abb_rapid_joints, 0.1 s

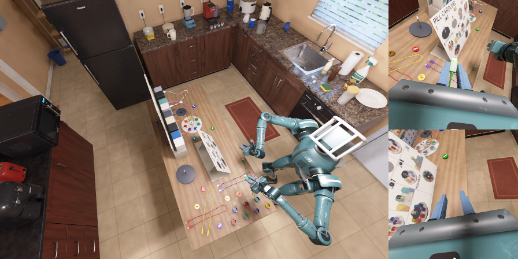R joints 99 14 -104 97 62 -114 132, 509 -126 188, 44 -63 -64, -81 -58 1, 31. L joints 106 66 -92 112 102 -47 -1, 517 183 300, 53 -58 -62, -74 -68 0, 17. Torso joints 382. Base. Camera 782 535 1508, 10 -53 -84, -100 -6 -8
T_ROB_R: MoveAbsJ [99.4,13.6,-103.6,96.8,62.4,-113.7,131.7], vmax, fine, tool0;
T_ROB_R: g_MoveTo 30.7;
T_ROB_L: MoveAbsJ [106.0,66.1,-92.0,111.9,101.8,-47.4,-1.0], vmax, fine, tool0;
T_ROB_L: g_MoveTo 17.0;
Set_torso [382.4];
Set_base [0.0,0.0,0.0];

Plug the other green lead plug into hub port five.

T_ROB_R: MoveAbsJ [99.8,10.2,-106.5,92.7,66.5,-111.7,135.5], vmax, fine, tool0;
T_ROB_L: MoveAbsJ [110.4,70.3,-89.9,110.5,103.1,-52.1,0.9], vmax, fine, tool0;
T_ROB_L: g_MoveTo 0.0;
